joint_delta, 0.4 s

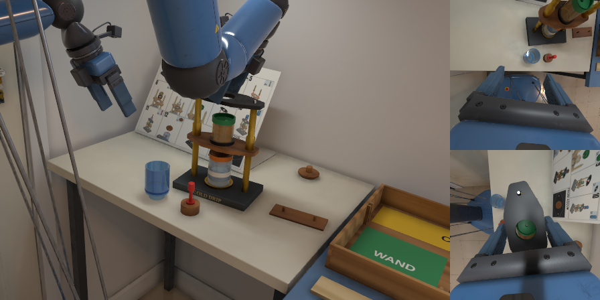R joints -10 18 93 23 -108 100, 515 -51 256, -6 37 -93, 99 15 0, 79. L joints -26 -30 134 0 -78 -161, 321 99 227, 39 -19 -90, -15 -98 14, 82. Torso joints 817. Base. Camera -289 -592 540, 76 50 -40, 58 -81 8

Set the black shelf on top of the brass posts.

R500499498500503499513 B500500500
